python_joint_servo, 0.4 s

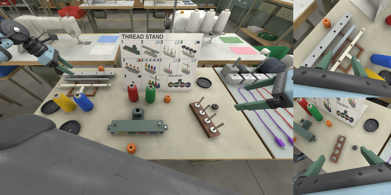R joints 135 67 -92 115 -74 67 -15, 506 -244 953, 23 45 -87, 89 -46 -1, 110. L joints 131 83 -97 82 -70 76 -49, 511 547 886, 27 -31 -91, -73 -69 2, 58. Torso joints 329. Base. Head 17 53. Camera 210 22 1221, 57 17 -80, 29 -96 0
right.servo_j([2.355, 1.161, -1.612, 1.998, -1.286, 1.174, -0.265])
right.gripper.move(0.110)
left.servo_j([2.279, 1.443, -1.693, 1.433, -1.227, 1.324, -0.860])
left.gripper.move(0.058)
torso.move(0.329)
base.move(0.000, 0.000, 0.000)
head.move(0.295, 0.927)

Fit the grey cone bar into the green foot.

right.servo_j([2.355, 1.161, -1.611, 1.998, -1.285, 1.174, -0.266])
left.servo_j([2.163, 1.119, -1.685, 0.951, -1.141, 1.415, -1.321])
